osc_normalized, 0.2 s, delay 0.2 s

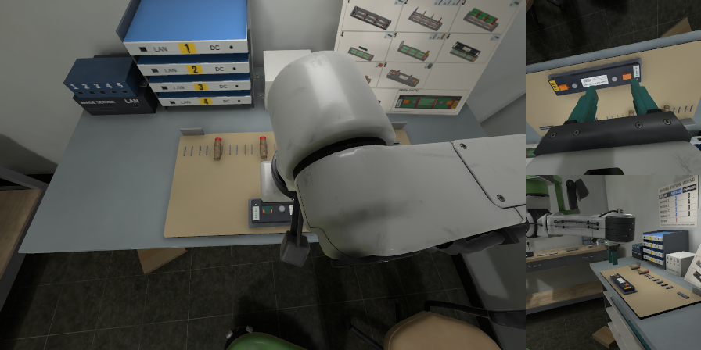R 610 204 133, 0 0 -100, -35 94 0, 60. Base. Head 18 65. Camera 500 214 475, 40 13 -91, 31 -95 0

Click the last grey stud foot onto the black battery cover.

done
